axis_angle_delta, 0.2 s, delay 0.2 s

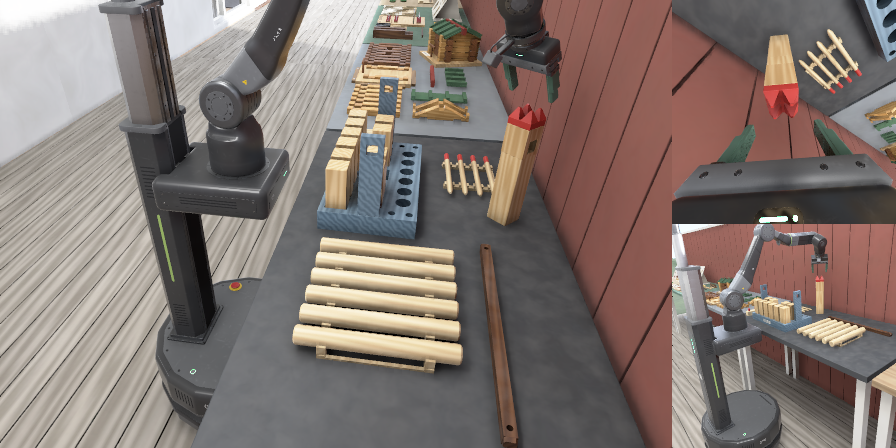R 743 -59 1143, 36 36 -86, -71 70 0, 84. Base. Camera 487 -1086 1454, -12 82 -56, 99 15 1

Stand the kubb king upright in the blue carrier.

position: 0.3 0.4 -0.6; rotation: -0.70 0.71 0.00 10.0
base: 0.0 0.0 0.0
